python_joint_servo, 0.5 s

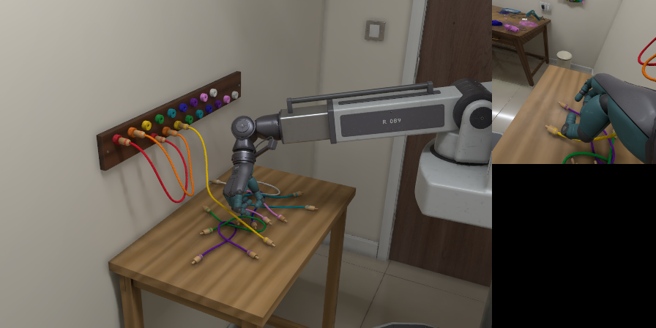R joints -17 80 107 41 -85 -57, 525 285 102, -44 3 -90, 21 97 -8, 12, tips 17 26 104, 17 69 106, 7 36 87, -8 32 78, -18 32 70. Torso joints 703. Base. Camera 74 1376 784, 36 -83 -42, -91 -40 1
arm.servo_j([-0.294, 1.400, 0.107, 0.707, -1.482, -0.988])
arm.gripper.move(0.012)
arm.move_thumb(0.017, 0.026, 0.104)
arm.move_index(0.017, 0.069, 0.106)
arm.move_middle(0.007, 0.036, 0.087)
arm.move_ring(-0.008, 0.032, 0.078)
arm.move_little(-0.018, 0.032, 0.070)
torso.move(0.703)
base.move(0.000, 0.000, 0.000)

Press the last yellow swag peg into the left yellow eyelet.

arm.servo_j([-0.218, 1.286, 0.089, 0.718, -1.400, -1.068])
arm.move_little(-0.018, 0.032, 0.071)
